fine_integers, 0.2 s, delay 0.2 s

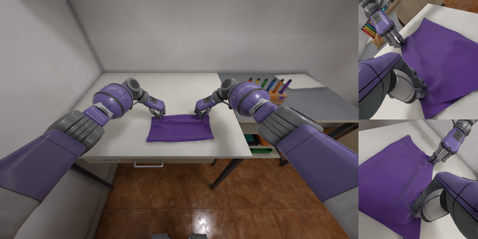R 623 -126 826, 11 0 -99, 0 100 0, 0, tips 12 43 124, 22 50 126, 1 52 126, -13 47 122. L 619 115 827, 10 0 -99, 1 100 0, 0, tips 16 -41 124, 25 -50 126, 6 -49 125, -10 -43 56. Base. Head 0 49. Camera 158 0 1328, 66 0 -75, 0 -100 0
62348,-12573,82580,-56,30362,50,0,1201,4302,12364,2175,5039,12570,119,5239,12566,-1251,4723,12199,61872,11544,82685,76,30404,-56,0,1605,-4112,12409,2530,-4984,12562,569,-4884,12528,-1013,-4288,5566,0,0,0,15,8503

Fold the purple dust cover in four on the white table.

62174,-12595,84070,70,30104,51,0,2209,8533,9508,1769,2153,10904,561,3679,11706,-1251,4716,12199,61825,11646,84190,-56,30055,-48,0,2234,-8454,9526,1516,-2571,11205,373,-2730,10975,-1010,-4232,5615,-3,-1,0,24,8503
